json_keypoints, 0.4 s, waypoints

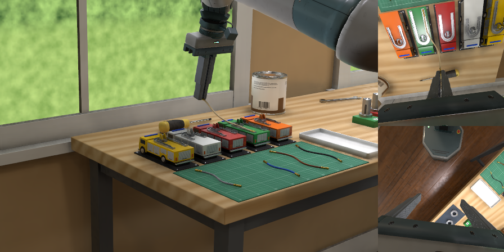R 599 66 1065, 0 0 -100, 0 100 0, 128. L 570 748 930, 12 18 -98, -83 55 0, 4. Camera -990 296 1279, 92 28 -26, 30 -95 2
{"right": {"points": [599.1, 66.4, 1184.9, 598.9, -7.9, 1065.0, 599.1, 140.1, 1064.7]}, "left": {"points": [556.0, 726.0, 1047.1, 560.0, 754.4, 930.0, 579.8, 741.3, 929.9]}}

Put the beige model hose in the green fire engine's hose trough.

{"right": {"points": [599.0, 66.4, 1184.8, 598.9, -7.8, 1064.9, 599.0, 140.2, 1064.7]}, "left": {"points": [563.4, 722.4, 1046.8, 569.3, 749.8, 929.7, 586.0, 738.7, 929.7]}}
